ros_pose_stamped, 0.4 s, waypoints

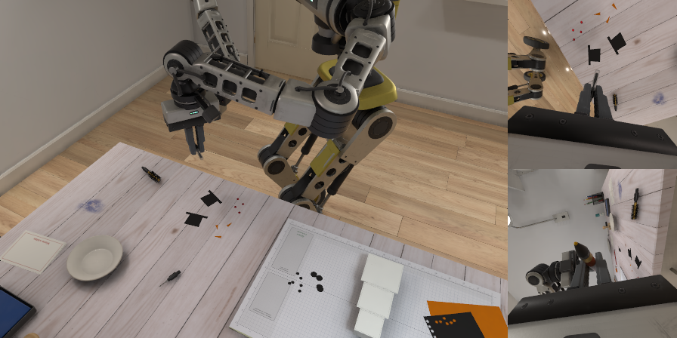R 465 145 136, 70 71 0, 0 0 -100, 13. L 486 276 130, 0 1 -100, 99 10 0, 8. Camera 566 953 666, -22 -71 -67, -95 31 -1
right_pose: {position: {x: 0.4648, y: 0.1450, z: 0.1362}, orientation: {x: -0.655, y: 0.267, z: -0.271, w: 0.653}}
right_gripper: {position: 0.0131}
left_pose: {position: {x: 0.4860, y: 0.2759, z: 0.1297}, orientation: {x: -0.670, y: -0.742, z: -0.001, w: 0.004}}
left_gripper: {position: 0.0082}

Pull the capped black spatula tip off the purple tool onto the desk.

right_pose: {position: {x: 0.4648, y: 0.1451, z: 0.1362}, orientation: {x: -0.654, y: 0.267, z: -0.272, w: 0.653}}
right_gripper: {position: 0.0002}
left_pose: {position: {x: 0.5791, y: 0.3233, z: 0.0799}, orientation: {x: -0.526, y: -0.850, z: -0.009, w: 0.013}}
left_gripper: {position: 0.0000}
